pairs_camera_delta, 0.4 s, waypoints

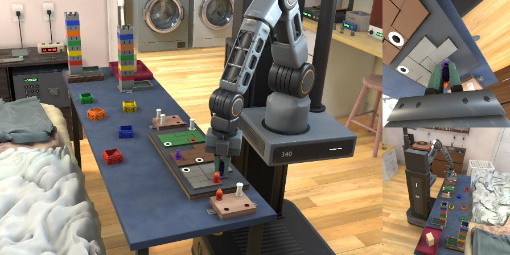R 87 108 1329, -3 91 42, 99 10 -14, 15. Base. Camera 707, 3 -91 -42

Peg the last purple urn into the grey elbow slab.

position x=+0 y=+9 z=+4 rotation rx=+0.1 ry=+0.1 rz=+0.1 grip=-15 | base forward=+0 left=+0 turn_left=+0.0
